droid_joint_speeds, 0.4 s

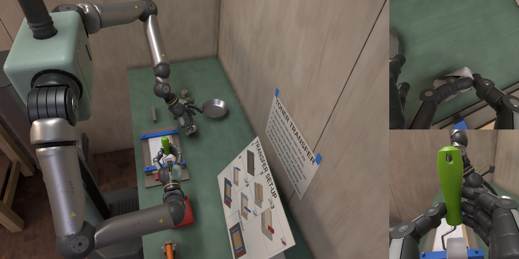R joints -6 51 -20 98 -59 50 96, 349 -148 232, 2 100 5, 100 -2 2, 15, tips 0 -18 144, 23 16 146, 0 16 146, -23 16 145. L joints 80 36 -128 114 -17 -47 -157, 496 93 108, 53 -23 -82, -47 -88 -5, 0, tips 0 32 145, 23 -75 146, 0 17 136, -23 -75 146. Torso joints 908. Base. Camera 343 -834 1108, 11 66 -74, 98 -20 -2

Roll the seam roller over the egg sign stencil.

[0.00, 0.00, 0.00, 0.00, 0.00, 0.00, 0.00, 0.99, 0.000, 0.000, 0.000, 0.000, 0.000, 0.000, 0.000, 0.000, 0.000, 0.000, 0.000, 0.000, 0.22, 0.10, 0.18, 0.27, -0.50, 0.01, 0.35, 1.00, 0.000, -0.025, -0.012, 0.000, -0.003, -0.002, 0.000, 0.024, -0.027, 0.000, -0.003, 0.000, 0.000, 0.000, 0.000, 0.000]
